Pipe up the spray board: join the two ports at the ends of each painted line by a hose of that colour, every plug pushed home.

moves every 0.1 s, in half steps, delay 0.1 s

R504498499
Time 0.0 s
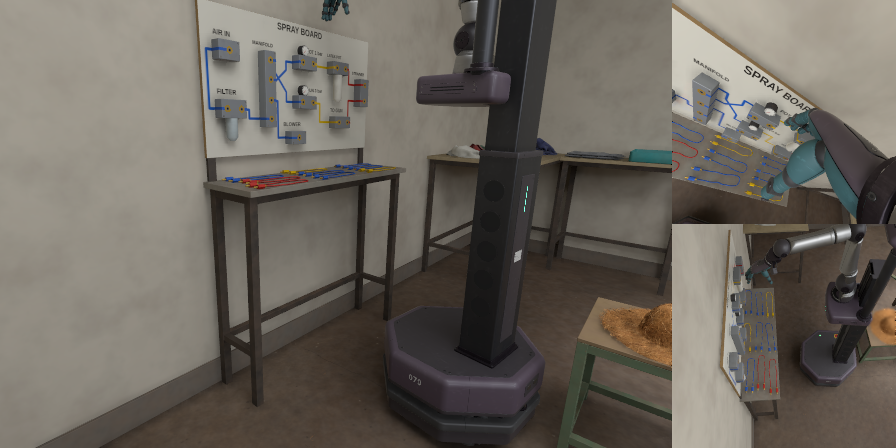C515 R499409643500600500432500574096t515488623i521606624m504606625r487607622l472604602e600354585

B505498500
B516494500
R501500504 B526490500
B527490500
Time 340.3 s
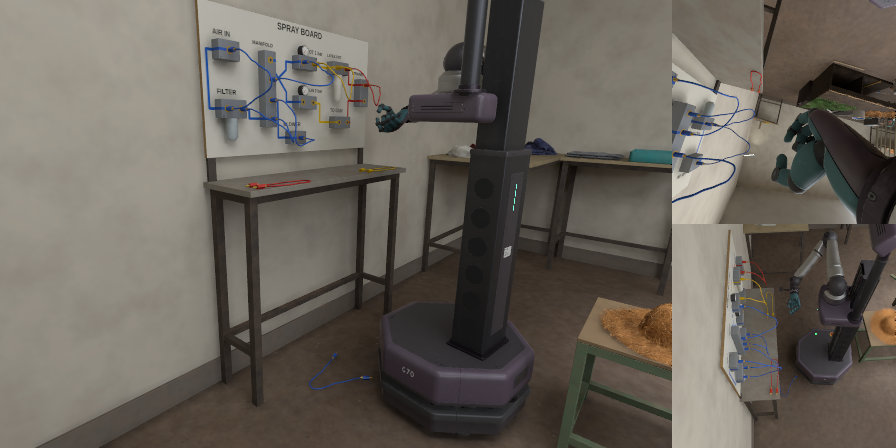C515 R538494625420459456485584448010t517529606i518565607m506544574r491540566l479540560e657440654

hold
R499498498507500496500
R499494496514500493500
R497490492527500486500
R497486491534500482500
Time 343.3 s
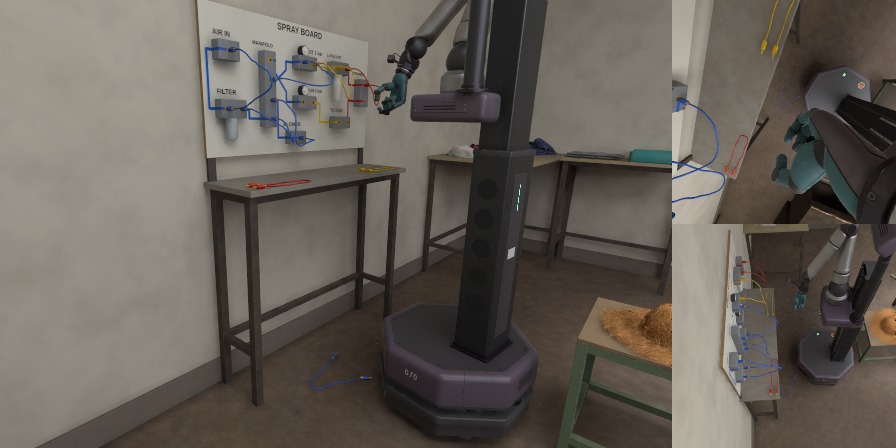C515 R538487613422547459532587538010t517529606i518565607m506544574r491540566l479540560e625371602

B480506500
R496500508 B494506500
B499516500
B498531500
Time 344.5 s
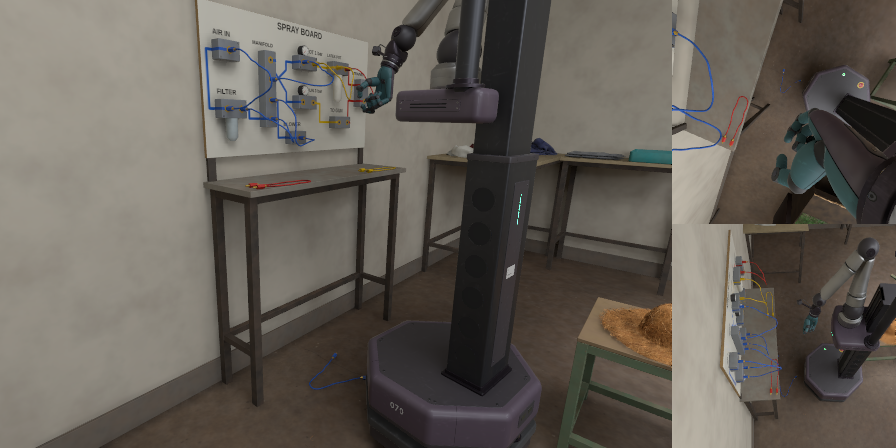C515 R519487575422548459533586538010t517529606i518565607m506544574r491540566l479540560e606371565

B491516500
B484531500
B478544501
B475553501
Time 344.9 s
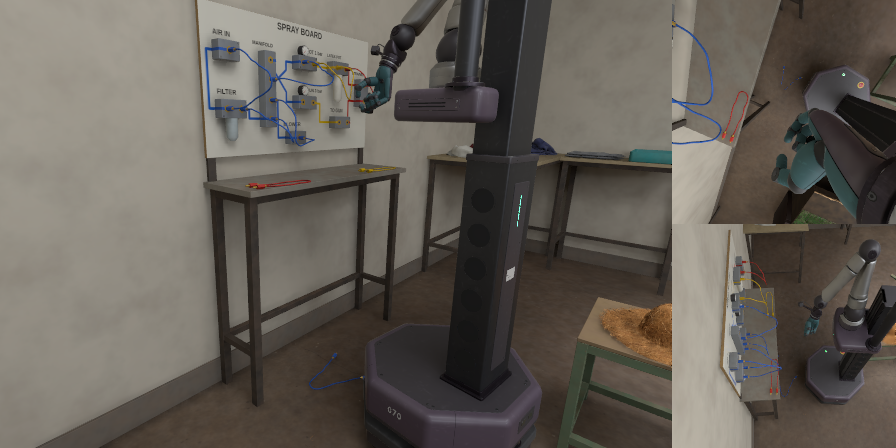C515 R517487569422547459532587538010t517529606i518565607m506544574r491540566l479540560e603371558

B473556500
B474554500
B476548500
B481540500
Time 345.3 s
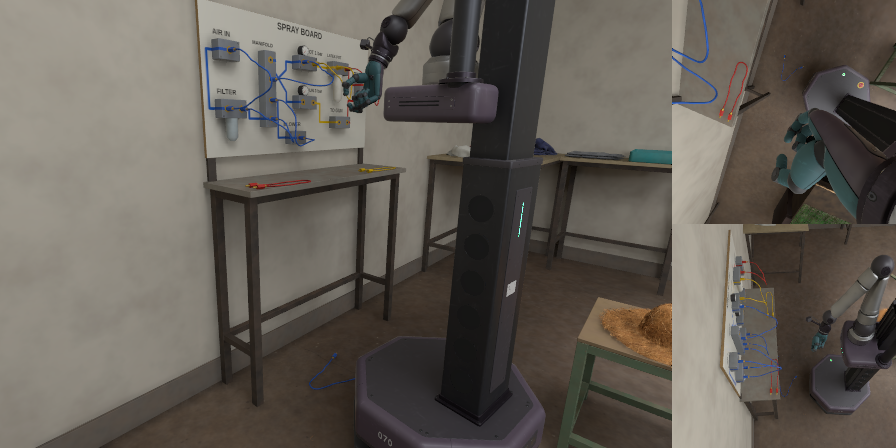C515 R507487544422547459532587538010t517529606i518565607m506544574r491540566l479540560e593371534

B486529500
B493515500
hold
hold
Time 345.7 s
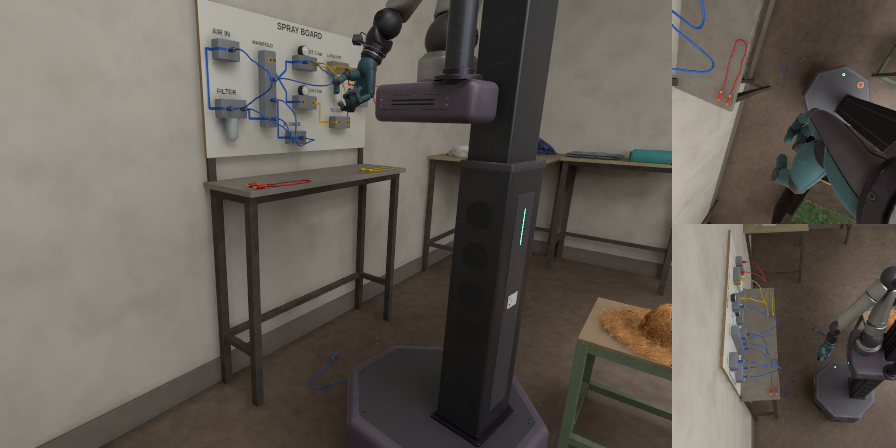C515 R502487530422548459533586538010t517529606i518565607m506544574r491540566l479540560e588371520

hold
hold
hold
hold
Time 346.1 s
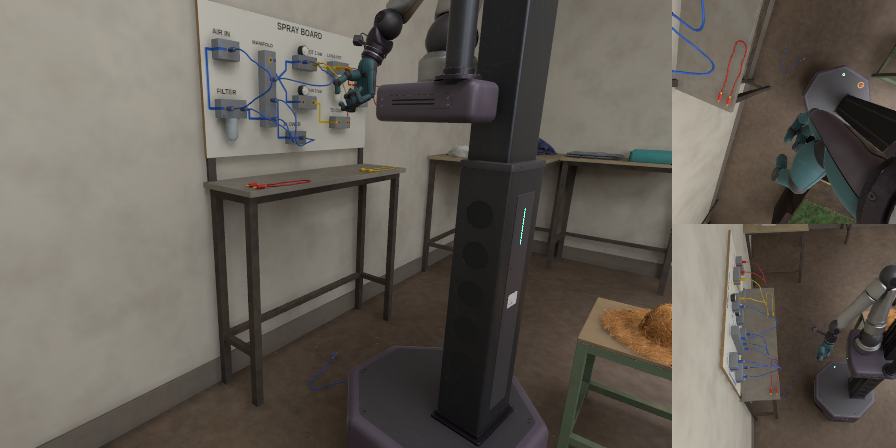C515 R502487531422547459532587538010t517529606i518565607m506544574r491540566l479540560e588371521

hold
hold
R486488513
R466476531
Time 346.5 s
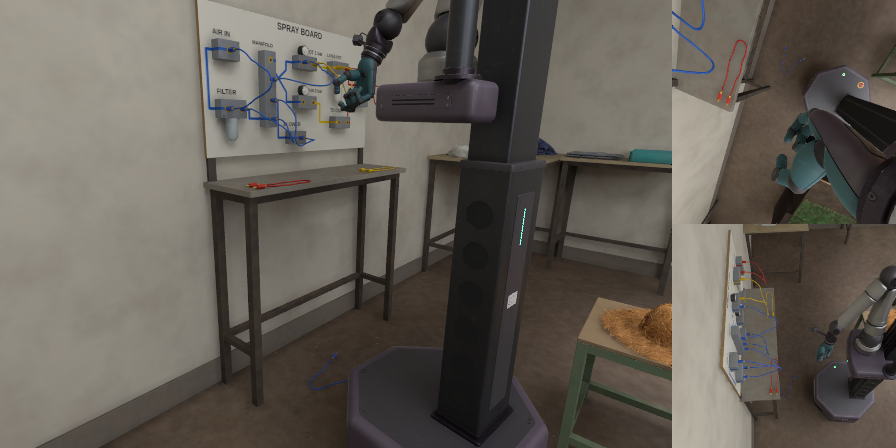C515 R502487531422547459532587538010t517529606i518565607m506544574r491540566l479540560e588371521

R442460552
R425448566
R415440574
R414440576
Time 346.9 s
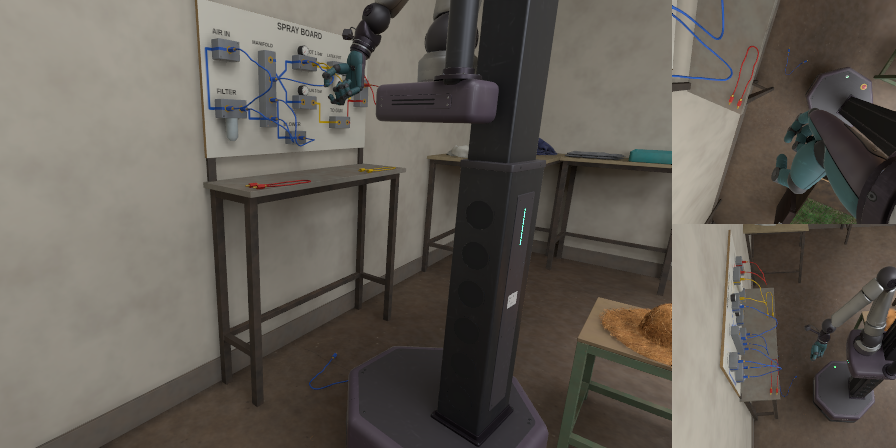C515 R493481538422547459532587538010t517529606i518565607m506544574r491540566l479540560e584371522

R423446566e468508543
R440458554e478510539
R463472534
hold
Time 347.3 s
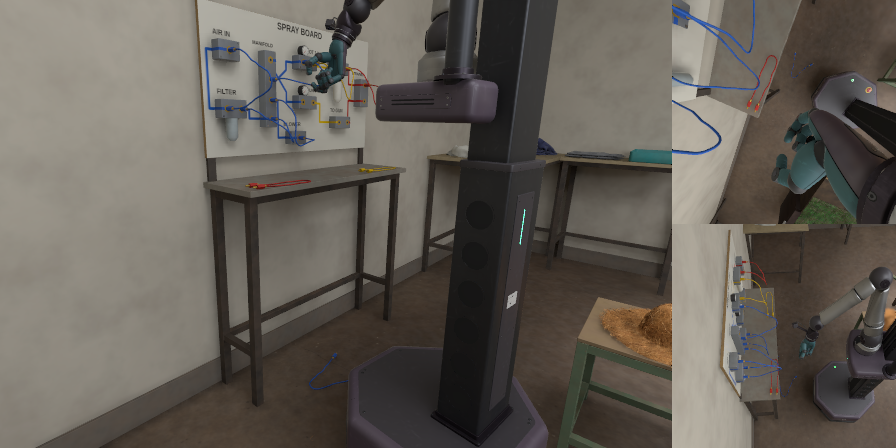C515 R482474548422547458532587538010t517529606i518565607m506544574r491540566l479540560e579371527

R494492506
hold
hold
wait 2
R502502499
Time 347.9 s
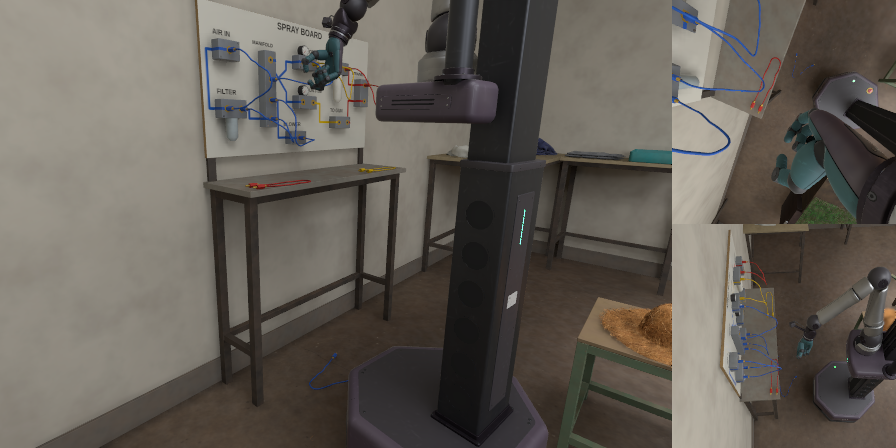C515 R480472550422547459532587538010t517529606i518565607m506544574r491540566l479540560e578372529

R502508499e499508503
R502518499e500518500
R502526499e500528500
R501534497e499536498
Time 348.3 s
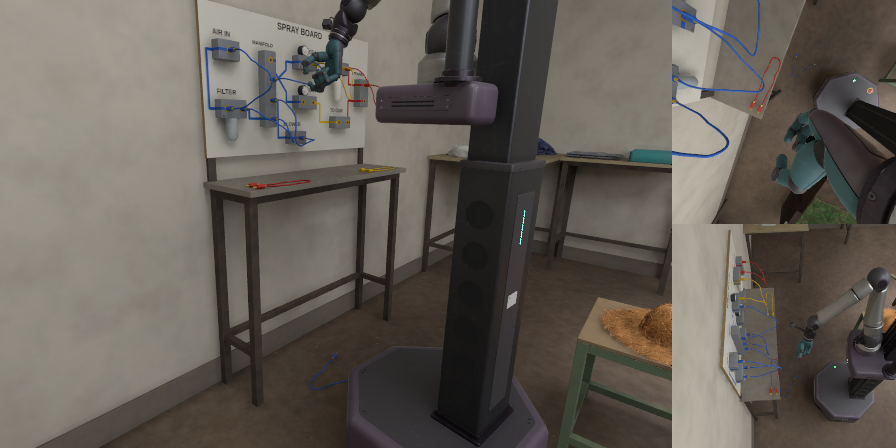C515 R480474550422547459532587538010t517529606i518565607m506544574r491540566l479540560e578373529

R501542497e499544498
R502550499e500552500
R502558499e499558504
R502566499e497560510
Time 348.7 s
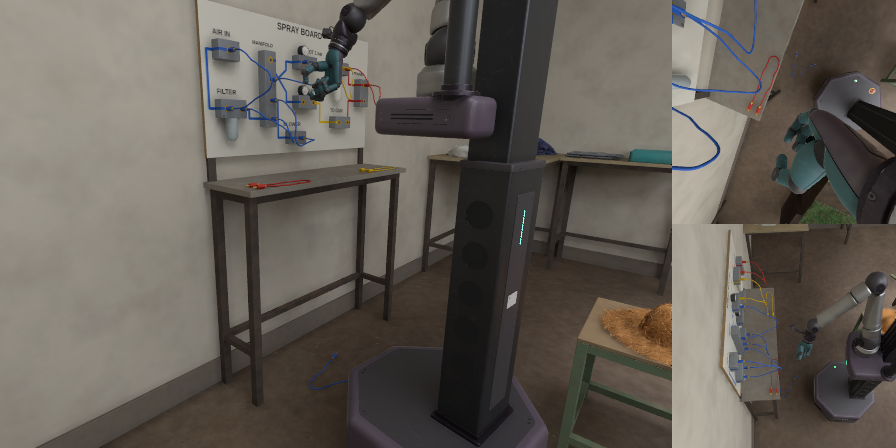C515 R480481550422547459532587538010t517529606i518565607m506544574r491540566l479540560e577379529

R502566499e497560510
R502562499e498558505
R502558499e499558503
R502556499e498558501
